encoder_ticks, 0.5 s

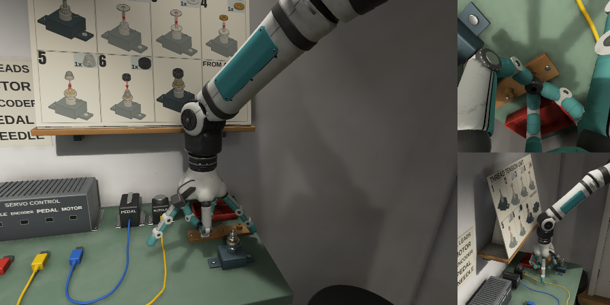R joints -59 58 73 0 48 34, 397 557 19, 0 0 -100, 91 41 0, 16, tips 0 -16 132, 107 -35 134, 9 13 132, -9 12 132, -108 -35 133. Torso joints 743. Camera -93 435 368, 94 13 -31, 16 -99 5
1380,2712,2882,2051,2599,2438,16,0,-16,132,107,-35,134,9,13,132,-9,12,132,-108,-35,133,743

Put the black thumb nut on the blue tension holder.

1379,2688,2892,2051,2613,2438,1,0,-9,127,94,-31,143,5,7,128,-5,8,128,-96,-31,142,743
